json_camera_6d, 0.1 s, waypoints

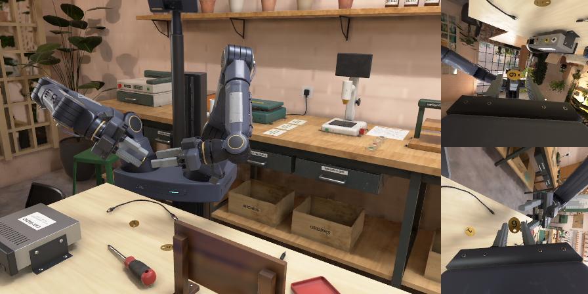R -224 29 992, 81 55 18, 58 -74 -35, 28. L -173 33 992, -98 13 12, -6 39 -92, 50. Camera 516, 1 -95 -30
{"right": {"position": [-0.224, 0.029, 0.992], "rotation": [0.062, -0.386, 0.920, 0.577, -0.739, -0.349], "gripper": 0.028}, "left": {"position": [-0.173, 0.033, 0.992], "rotation": [0.165, 0.914, 0.371, -0.064, 0.386, -0.920], "gripper": 0.050}}

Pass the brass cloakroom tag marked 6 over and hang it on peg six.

{"right": {"position": [-0.225, 0.029, 0.992], "rotation": [0.062, -0.388, 0.920, 0.576, -0.738, -0.350], "gripper": 0.026}, "left": {"position": [-0.192, 0.036, 0.993], "rotation": [0.165, 0.913, 0.373, -0.058, 0.387, -0.920], "gripper": 0.050}}
